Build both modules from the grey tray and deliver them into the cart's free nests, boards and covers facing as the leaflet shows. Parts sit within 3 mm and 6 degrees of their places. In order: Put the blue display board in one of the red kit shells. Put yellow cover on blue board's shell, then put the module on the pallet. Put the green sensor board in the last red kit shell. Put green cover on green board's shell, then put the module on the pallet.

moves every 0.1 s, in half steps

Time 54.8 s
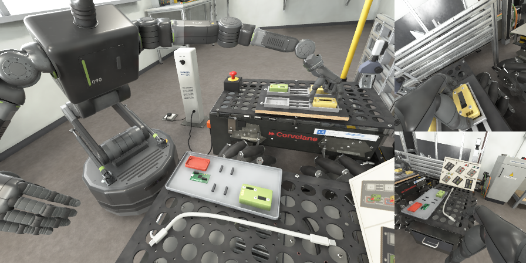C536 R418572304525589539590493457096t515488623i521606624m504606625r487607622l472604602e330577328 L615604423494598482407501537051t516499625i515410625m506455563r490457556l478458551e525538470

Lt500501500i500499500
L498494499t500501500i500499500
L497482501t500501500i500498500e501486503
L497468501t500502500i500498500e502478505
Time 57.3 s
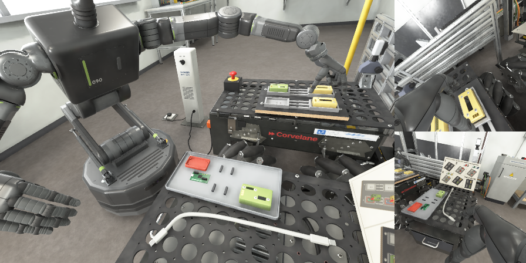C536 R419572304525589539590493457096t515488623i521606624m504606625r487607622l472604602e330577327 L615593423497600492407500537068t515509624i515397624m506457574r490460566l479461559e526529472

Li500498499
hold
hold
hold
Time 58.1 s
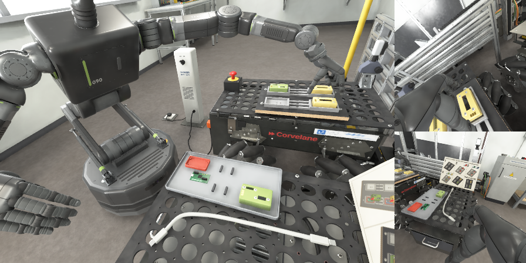C536 R419572304525589539590493457096t515488623i521606624m504606625r487607622l472604602e330577327 L611594421497600493407500537064t515508624i515402626m506457574r490460566l479461559e525528474

L405496447503508499500t500484501i500510500e490464544
L396496443501508498500t500487500e492466534
L390496436500508500500t500488500i500508499e492470523
L390498436502510501500t500493500i500509500
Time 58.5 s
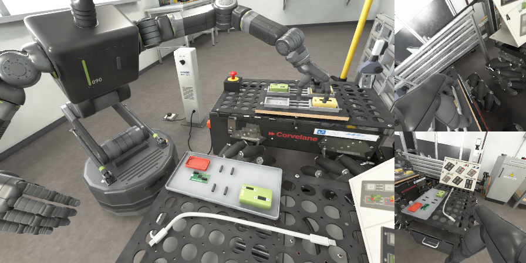C536 R418572304525589539590493457096t515488623i521606624m504606625r487607622l472604602e330577327 L591593409498600494409500542041t515491624i515413625m506457574r490460566l479461559e523521482

L390498436502510501500t500495500i500505500
L390496438502510501500i500502500
L390496438502508501500t500489499i500509499m500500498r500500498l500499499e502492490
L392496437502508501500t500499500i500503500m500499500r500500499l500499500e505490478
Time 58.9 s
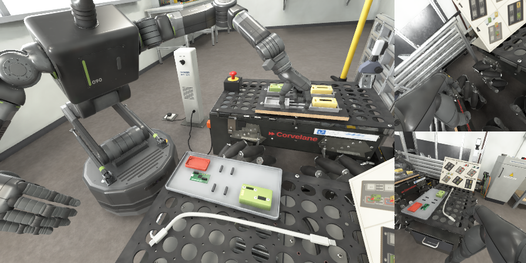C536 R419572304525589539590493457096t515488623i521606624m504606625r487607622l472604602e330577327 L570593397498600495412500548029t515483624i515421625m506457573r490460565l479461559e523520483

L392498437502510501500t500491499i501510499m500500499r500500498l500500499e507488464
L392496437502510501500t500505500i500497500m500500501r500500501l500500501e508492462
L391496438501510498500e508492451
L391502438503510499500t500506501e509496443
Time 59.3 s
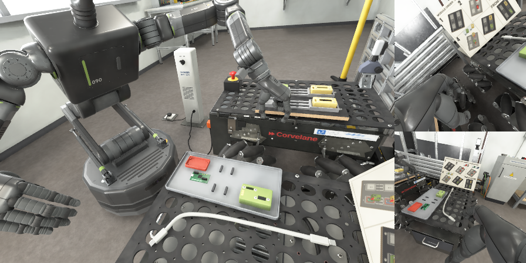C536 R418572304525589539590493457096t515488623i521606624m504606625r487607622l472604602e330577327 L549593385498600497416500553033t515486624i515420625m506457574r490460566l478461560e524518476

L392496437500510500500e507492438
L392496437502510501500e506494429
L392496437503508499500e504494424
L391498438503508499500e500494413
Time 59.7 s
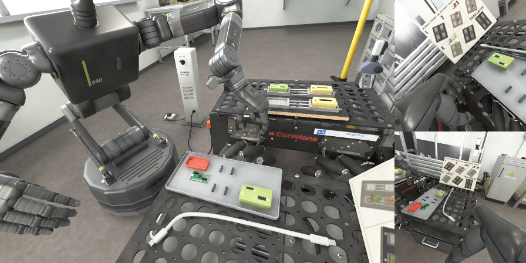C536 R418572304525589539590493457096t515488623i521606624m504606625r487607622l472604602e330577327 L528593372499600498419500559035t515488625i515419625m506457574r490460566l478461560e525516463

L391496438500510500500e494494408
L393498439502510501500e489498404
L392496437501510498500e482500399
L391498438501510498500e477502397
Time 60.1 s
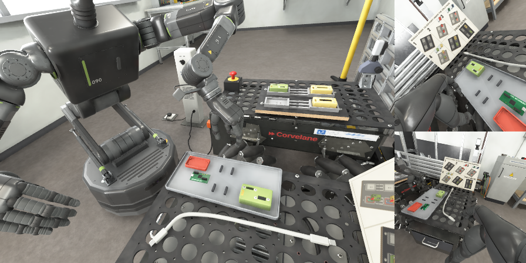C536 R418572304525589539590493457096t515488623i521606624m504606625r487607622l472604602e330577327 L510593361499600499422500563035t515488625i515419625m506457574r490460566l478461560e523515445

L391498438501510498500e469502395
L395506440502508501500e463508397
L415526450500508500500
L441552466500506500500
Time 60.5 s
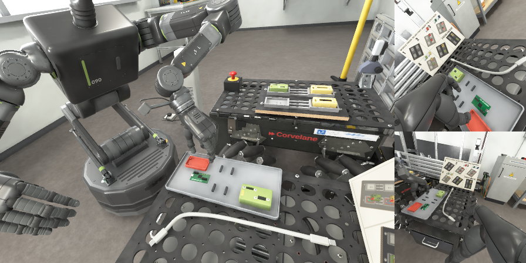C536 R418572304525589539590493457096t515488623i521606624m504606625r487607622l472604602e330577327 L490595350500600500426500567035t515488625i515419625m506457574r490460566l478461560e517517426

L468562484
L487552495
L497528501e497518492
L501510503
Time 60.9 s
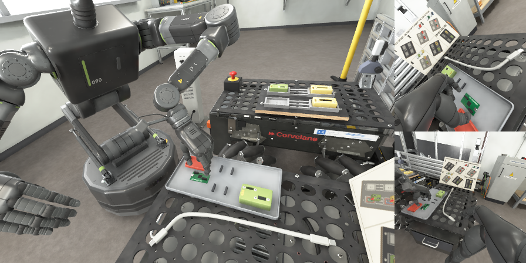C536 R418572304525589539590493457096t515488623i521606624m504606625r487607622l472604602e330577327 L486605348500600500427500569035t515488625i515419625m506457574r490460566l478461560e515524420

hold
hold
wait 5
L503498503
hold
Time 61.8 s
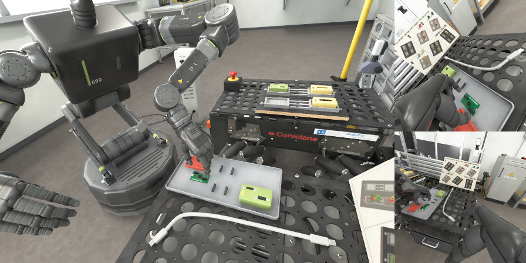C536 R418572304525589539590493457096t515488623i521606624m504606625r487607622l472604602e330577327 L486605348500600500427500569035t515488625i515419625m506457574r490460566l478461560e515524420

hold
hold
L501510503
L503524503
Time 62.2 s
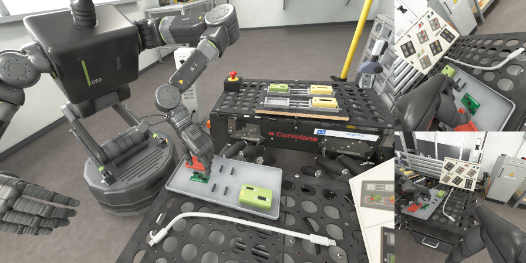C536 R418572304525589539590493457096t515488623i521606624m504606625r487607622l472604602e330577327 L486607348500600500427500569035t515488625i515419625m506457574r490460566l478461560e515524420

L503532503
L501528503
L499522502
L499516502
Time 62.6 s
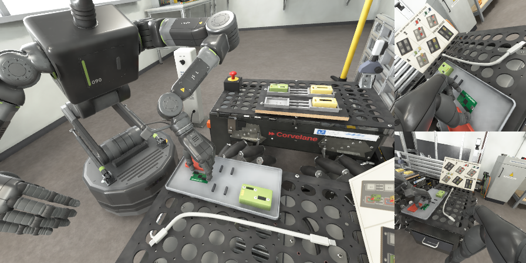C536 R418572304525589539590493457096t515488623i521606624m504606625r487607622l472604602e330577327 L486612348500600500427500568035t515488625i515419625m506457574r490460566l478461560e515529420

L499508502
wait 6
Lt500493500i500505501
hold
Lt500498500i500501500
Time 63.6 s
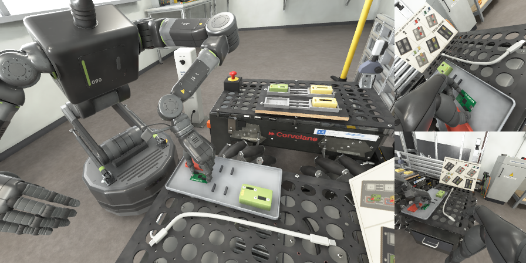C536 R418572304525589539590493457096t515488623i521606624m504606625r487607622l472604602e330577327 L486613348500600500427500569033t515486625i515420626m506457574r490460566l478461560e515529420

Lt500498499i500502499m500500499r500500499l501500499
Lr500500498
Lm500500498l500500498
Lt500498500
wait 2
L501496503
Le498494495
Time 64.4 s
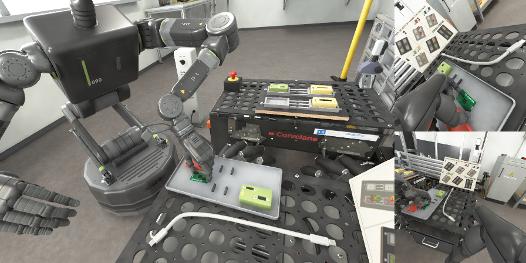C536 R418572304525589539590493457096t515488623i521606624m504606625r487607622l472604602e330577327 L486613348500600500427500569033t515486624i515420625m506457572r490460564l478461558e515529420

hold
hold
hold
L499494502
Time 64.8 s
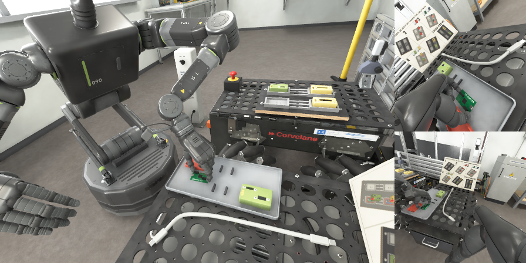C536 R418572304525589539590493457096t515488623i521606624m504606625r487607622l472604602e330577327 L486613348500600500427500569033t515486624i515420625m506457572r490460564l478461558e515528419

L499488502
L500476500
L499464502
L499458508503500497500
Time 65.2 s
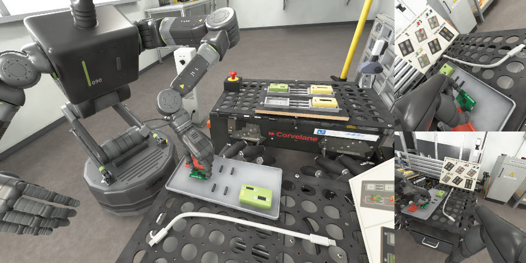C536 R418572304525589539590493457096t515488623i521606624m504606625r487607622l472604602e330577327 L486608348500600500427500569033t515486624i515420625m506457572r490460564l478461558e515526420

L497462518507502494500
L492476534514502487500e491472490
L489488547519502480500e485476478
L486496553522504479500e479480472
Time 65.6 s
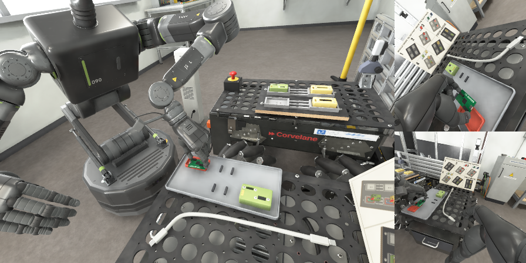C536 R418572304525589539590493457096t515488623i521606624m504606625r487607622l472604602e330577327 L485604355510599510428500570033t515486624i515420625m506457572r490460564l478461558e514521419

L487502551521504481500
L491510535514502487500
L496518520508500492500e496524490
L499516508503500497500e501526498
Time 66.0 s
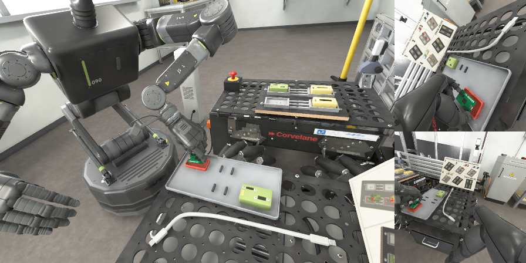C536 R418572304525589539590493457096t515488623i521606624m504606625r487607622l472604602e330577327 L484607362518597518429500571033t515486624i515420625m506457572r490460564l478461558e511521415

hold
hold
hold
hold
hold
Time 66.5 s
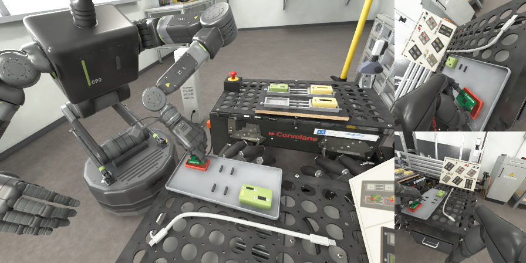C536 R418572304525589539590493457096t515488623i521606624m504606625r487607622l472604602e330577328 L484607362518597518429500571033t515486624i515420625m506457572r490460564l478461558e512523415

hold
L499502502
L497506501497500501500
L497510503
L499508502
